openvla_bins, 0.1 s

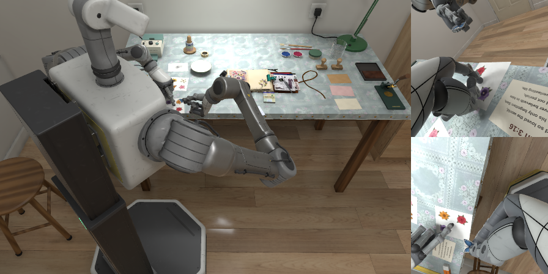R -80 -147 1228, -89 -16 43, 22 68 70, 0, tips 17 43 134, 18 55 135, 7 48 70, -11 46 62. L -185 -181 1389, 14 73 67, -80 -31 51, 0, tips 27 -85 101, 31 -109 134, 6 -44 70, -10 -41 64. Camera 1666, 0 -67 -75

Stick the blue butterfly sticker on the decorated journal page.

141 116 133 131 134 119 0 128 128 128 128 128 128 128 128 129 128 128 129 128 124 132 128 128 128 0 128 128 128 128 127 128 128 128 128 128 128 128
